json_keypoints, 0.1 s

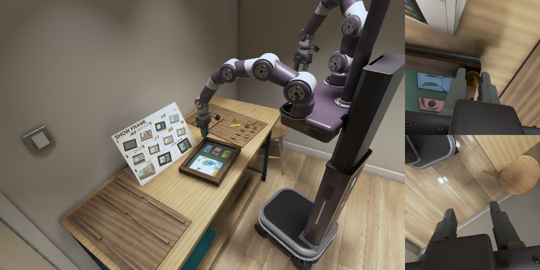R 314 -268 317, 1 0 -100, 98 -18 1, 50. L 529 335 73, 0 0 -100, 36 -93 0, 22. Base. Camera -336 969 870, 65 -46 -60, -63 -77 -9
{"right": {"points": [313.4, -268.4, 437.0, 279.6, -261.8, 316.7, 348.9, -274.4, 317.2]}, "left": {"points": [528.0, 335.4, 193.4, 536.0, 316.0, 73.4, 521.1, 354.8, 73.3]}, "base": [0.0, 0.0, 0.000]}

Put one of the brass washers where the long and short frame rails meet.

{"right": {"points": [313.4, -268.5, 436.9, 279.7, -261.8, 316.7, 349.0, -274.4, 317.2]}, "left": {"points": [525.9, 334.4, 188.3, 533.0, 317.5, 68.4, 520.1, 351.3, 68.3]}}
